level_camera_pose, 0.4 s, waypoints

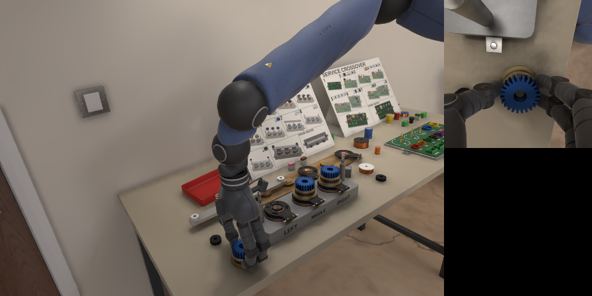R -7 495 529, 0 100 -1, 53 -1 -85, 43, tips 0 -33 176, 15 33 178, -15 33 178. Base. Camera 1382, -4 40 92, 99 11 0
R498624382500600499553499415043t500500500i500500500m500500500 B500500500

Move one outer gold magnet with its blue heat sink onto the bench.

R499620383500600500553500415053t500494500i500506500m500506500
